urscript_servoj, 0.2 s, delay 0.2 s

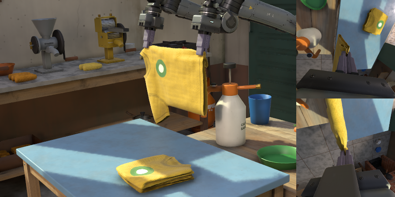R joints -6 -3 4 124 -3 -103 -97, 424 -255 1109, 26 2 -97, 96 7 26, 4. L joints -2 1 -24 120 -25 -106 -39, 398 79 1109, 26 2 -97, 96 7 26, 4. Torso joints 669. Base. Camera 1320 1324 1337, -47 -85 -24, -86 50 -6
servoj([-0.1005, -0.0579, 0.0741, 2.1568, -0.0479, -1.7953, -1.6862]) # right
rq_move(244) # right
servoj([-0.0290, 0.0135, -0.4145, 2.0925, -0.4346, -1.8521, -0.6748]) # left
rq_move(244) # left
set_torso([0.669])
set_base([0.000, 0.000, 0.0000])

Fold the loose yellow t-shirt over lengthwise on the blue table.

servoj([-0.0995, -0.0579, 0.0747, 2.1563, -0.0479, -1.7960, -1.6869]) # right
rq_move(239) # right
servoj([-0.0283, 0.0141, -0.4153, 2.0924, -0.4349, -1.8525, -0.6737]) # left
rq_move(239) # left
